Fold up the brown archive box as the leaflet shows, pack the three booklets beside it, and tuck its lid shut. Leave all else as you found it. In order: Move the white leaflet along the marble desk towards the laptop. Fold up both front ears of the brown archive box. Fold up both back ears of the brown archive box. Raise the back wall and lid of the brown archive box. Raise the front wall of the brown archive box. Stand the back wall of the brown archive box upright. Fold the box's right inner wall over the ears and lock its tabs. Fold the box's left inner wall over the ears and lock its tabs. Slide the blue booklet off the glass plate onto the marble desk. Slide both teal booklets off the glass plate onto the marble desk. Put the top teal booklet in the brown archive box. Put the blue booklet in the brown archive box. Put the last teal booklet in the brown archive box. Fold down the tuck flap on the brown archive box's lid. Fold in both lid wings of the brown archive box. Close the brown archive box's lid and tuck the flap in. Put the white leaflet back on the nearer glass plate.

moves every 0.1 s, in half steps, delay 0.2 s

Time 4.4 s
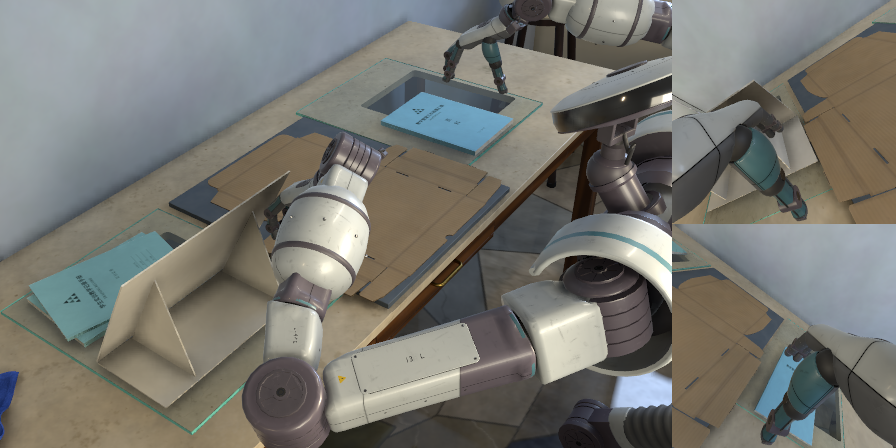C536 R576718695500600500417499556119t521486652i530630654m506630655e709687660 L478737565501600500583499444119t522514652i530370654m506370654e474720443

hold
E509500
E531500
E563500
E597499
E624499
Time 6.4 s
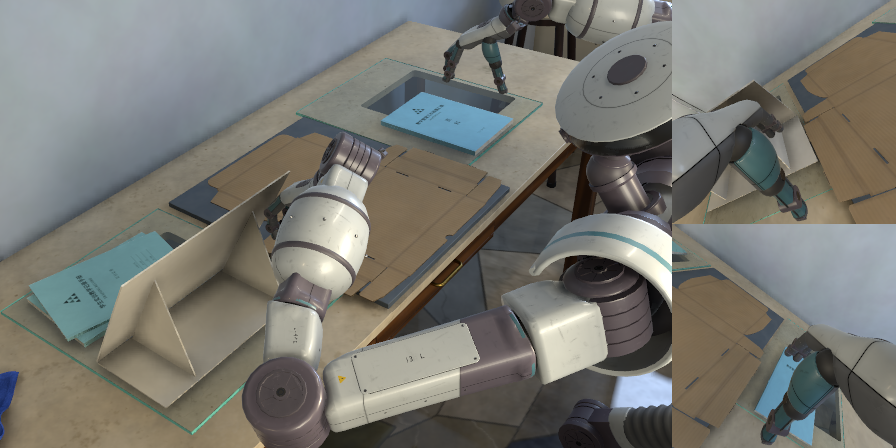C536 R576718695500600500417499556119t521486652i530630654m506630655e709687660 L478737565501600500583499444119t522514652i530370654m506370654e474720444

L539434449t500491501i500509501m500509500
L527430451502500502500t500490501i500510500m500510500
L506420458503502505500t500490500i500510500m500511500e504456472
L489412464503502506500t499489500i500510500m500511500e502454468
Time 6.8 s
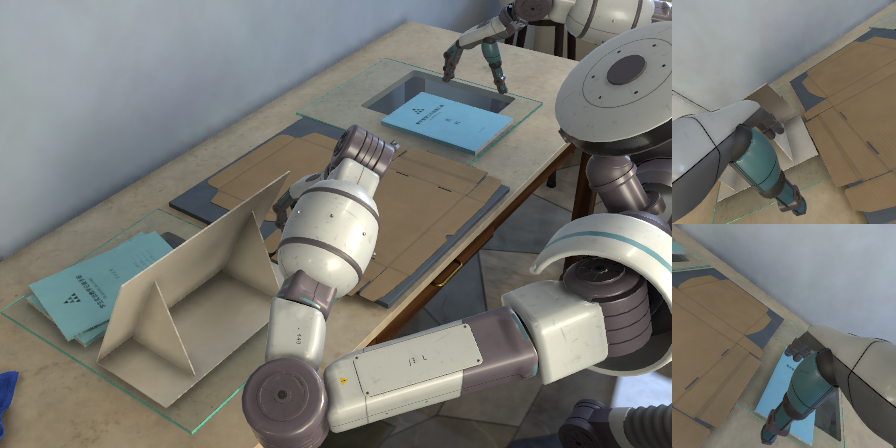C536 R576717695500600500417499556119t521486652i530630654m506630655e709687660 L485726556500600500583500444107t522506653i530379655m506377654e475714438

L474410466505502507500t499489500i500510500m500511500e506458473
L464414469507500509500t500489500i500510500m500511500e508464471
L454426469509502511500t500489500i500511500m500511500
L446442470510502514500t500490500i500511500m500511500
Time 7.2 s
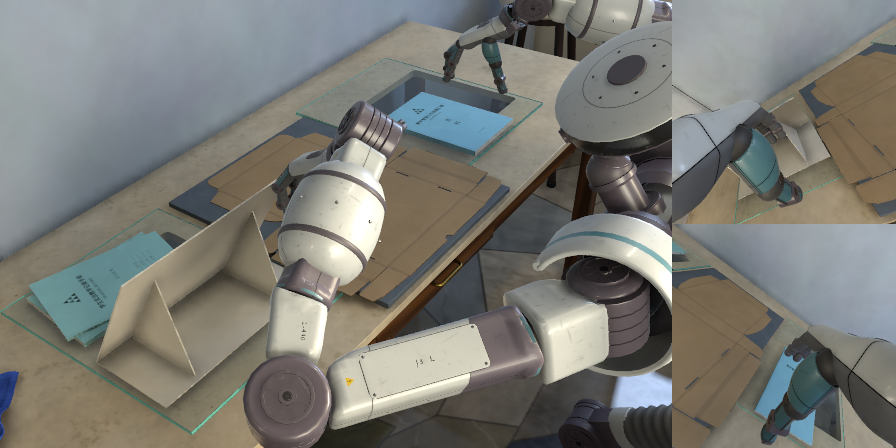C536 R576718695500600500417499556119t521486652i530630654m506630655e709687660 L481708549495600504582507443081t521493653i530392655m506391654e476705431

L436462469512502518500t500491500i500511500m500511500
L428476468513502520500t500491500i500511500m500511500
L422486469515504520500t500491500i500511500m500511500
L420494469515504522500t500491500i500506500m500506500
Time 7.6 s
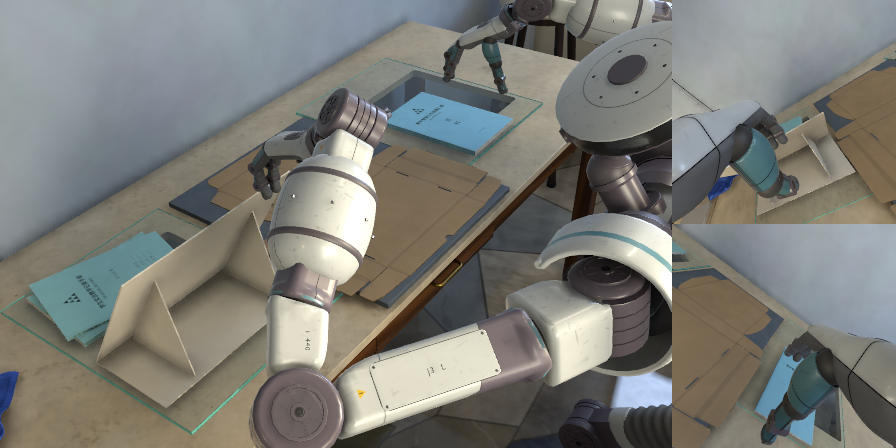C536 R576718695500600500417499556119t521486652i530630654m506630655e709687660 L468696543483598512580521443055t521481653i530406655m506405654e480704419

L418496468517504523500t500491500i500506500m500505500e545508421
L423498471515502520500t500499499i500504499m500502499e542504429
L452500481510502514500t501490498i500511498m500506499
L483502494t500499500i500501500m500502500
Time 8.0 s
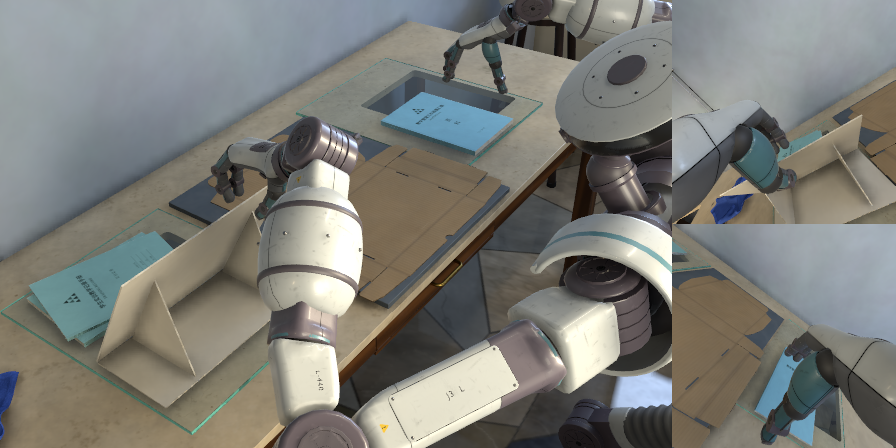C536 R576718695499600500417499556119t521486652i530630654m506630655e709688660 L450694536469592524573539444035t521470653i530415655m506414654e489706404

Lt500496500i500501500
L502500502t501488497i500505498m500503499
Lt500500501i500498500m500499500
Lt500503501i500496501
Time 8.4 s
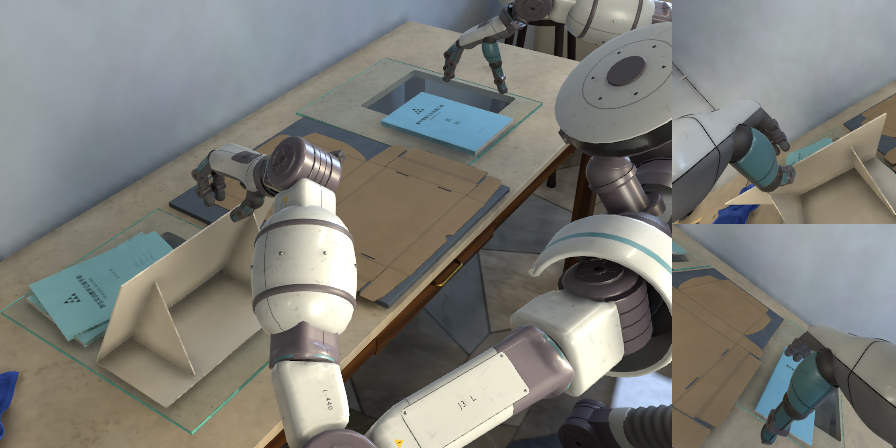C536 R576718695500600500417499556119t521486652i530630654m506630655e709687660 L446694535466590527571544445028t522466653i530419654m506417654e491707401

L491514505t499504502i500497502m500501501
L478540515498500498500t500497499i500501500m500501500
L469558520497500495500t500499500i500501500m500500501
L469558522t500499500i500501500m499500500
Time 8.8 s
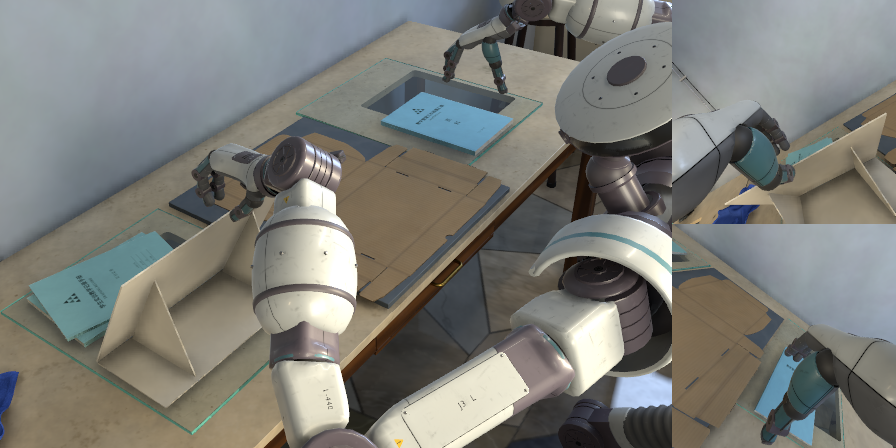C536 R576717695500600501417499556119t521486652i530630654m506630655e709687660 L445696535466590527571543445026t522465653i530418655m506418654e490708402

L473552518498500498500t500501500m500501500
L480548515t500501500m500502500
L484534512
L493516505
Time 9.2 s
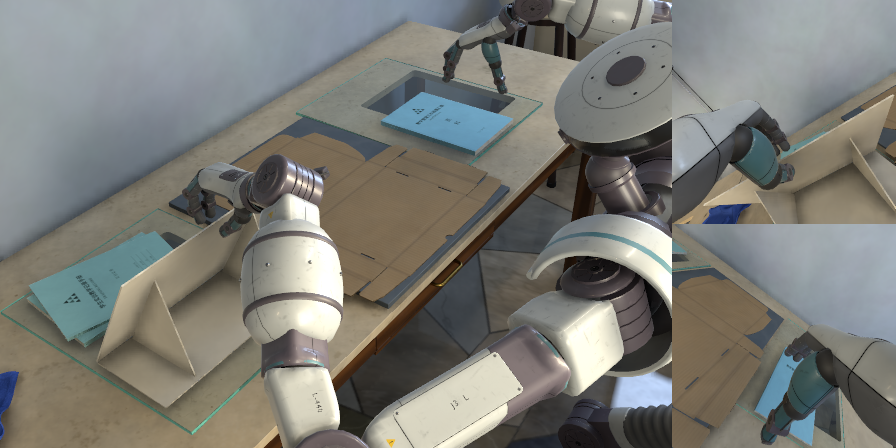C536 R576718695500600501417499556119t521486652i530630654m506630655e709687660 L438709540468592525573540444024t522464653i530420655m506419654e489713405

hold
hold
Lt500498500i500503500m500504500
Lt500496500i500505500m500505500
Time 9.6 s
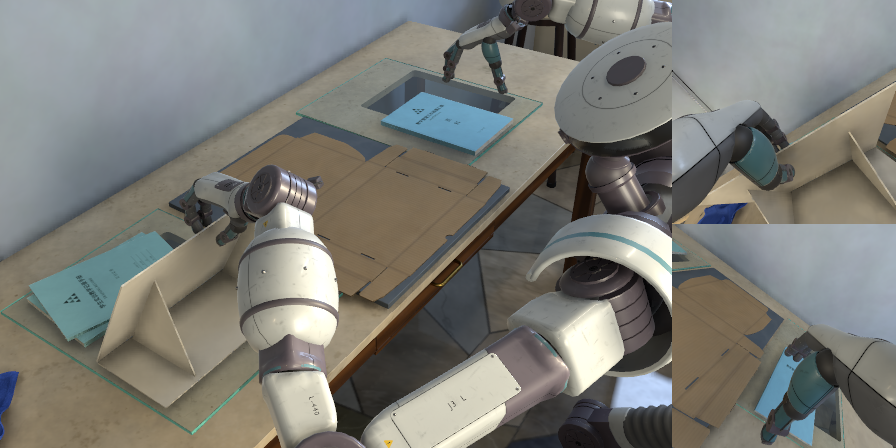C536 R576718695500600500417499556119t521486652i530630654m506630655e709687660 L437712541468592525573540444024t521464653i530420655m506420655e489713405

Li500505500m500505500
Lt500497500i500505500m500506500
Lt500497500i500505500m500505500
Lt500497501i500505500m500501500
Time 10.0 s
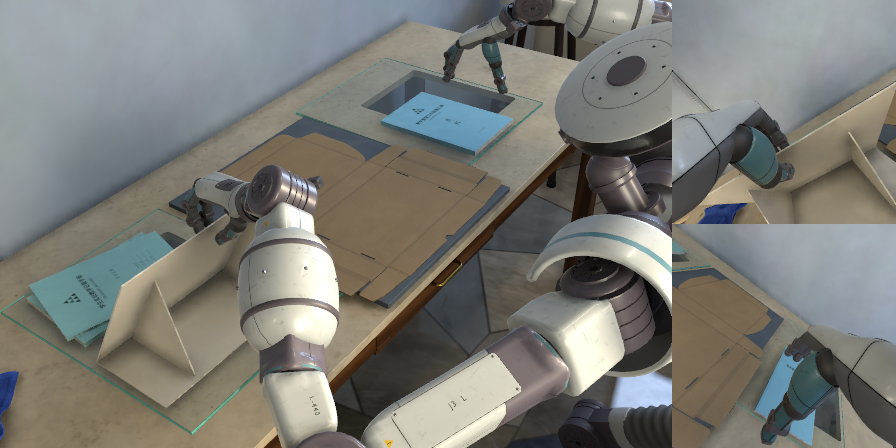C536 R576718695500600500417499556119t521486652i530630654m506630655e709687660 L437712541468591525572540444016t522461653i530425655m506425655e489713405

Lt500497500i500500499
Lt500496500i500499499
Lt500495500i500498500
hold
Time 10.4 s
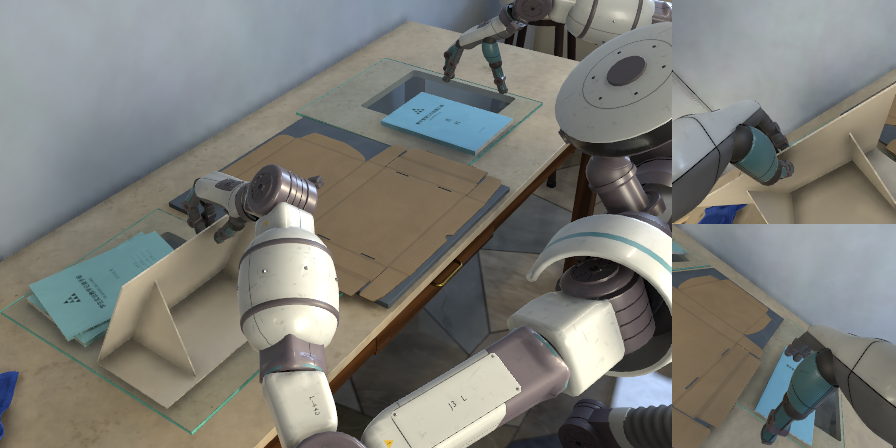C536 R576718695500600500417499556119t521486652i530630654m506630655e709687660 L437712541468591525572540444010t522458653i530428654m506427655e489713405

Lt499495500
Lt499495500
Lt500499500i500502500m500501500
Lt501493497i500507498m500504498
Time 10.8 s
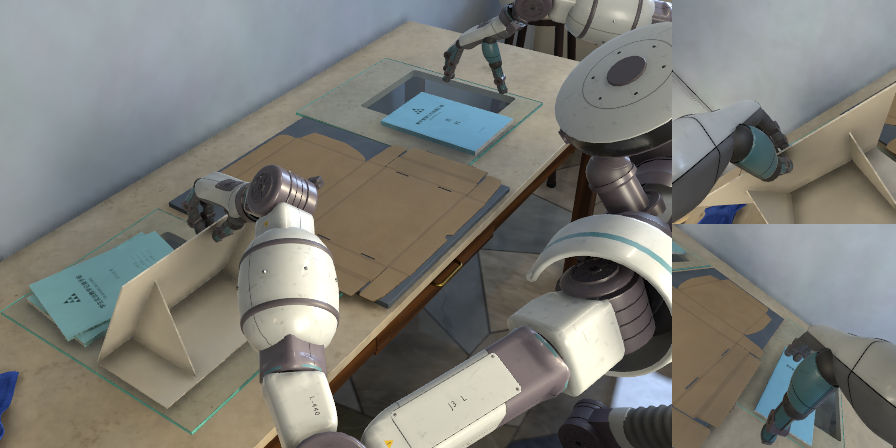C536 R576718695500600500417499556119t521486652i530630654m506630655e709687660 L437712541468591525572540444005t521452653i530426655m506426655e489713405

Lt500498500i500502500m500502500
Lt500499500i500501500m500501500
Lt501489496i500508497m500504498
Lt503477490i500515494m500508496
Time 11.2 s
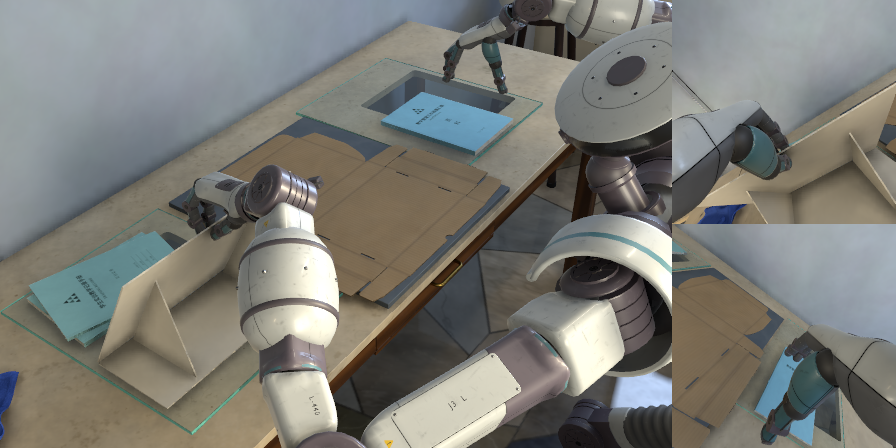C536 R576718695500600500417499556119t521486652i530630654m506630655e709687660 L437712541468591525572540444001t522450653i530428655m506428655e489713405

Lt503472487i499519492m501510495
L489492509498500498500
L470478524495500493500t503474488e474494543
L457470534491500489500
L452466540488500486500
